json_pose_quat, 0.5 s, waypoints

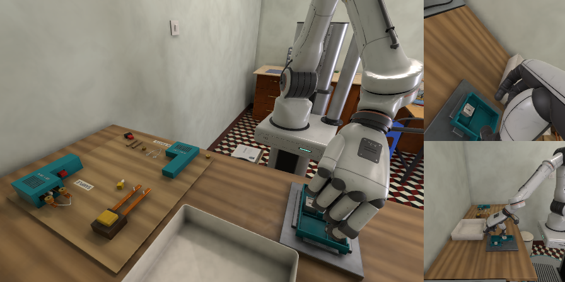R 549 221 78, 4 -21 -98, 99 14 1, 36, tips 22 26 168, 22 105 166, 9 61 105, -14 57 94, -30 56 85. Base. Camera 925 174 433, -71 -48 -51, -57 82 0
{"arm": {"position": [0.549, 0.221, 0.078], "rotation": [0.086, 0.650, 0.752, -0.068], "gripper": 0.036, "thumb": [0.022, 0.026, 0.168], "index": [0.022, 0.105, 0.166], "middle": [0.009, 0.061, 0.105], "ring": [-0.014, 0.057, 0.094], "little": [-0.030, 0.056, 0.085]}, "base": [0.000, 0.000, 0.000]}

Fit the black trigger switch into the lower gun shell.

{"arm": {"position": [0.631, 0.142, 0.115], "rotation": [0.095, 0.668, 0.738, -0.022], "gripper": 0.020, "thumb": [0.023, 0.036, 0.155], "index": [0.024, 0.097, 0.156]}}
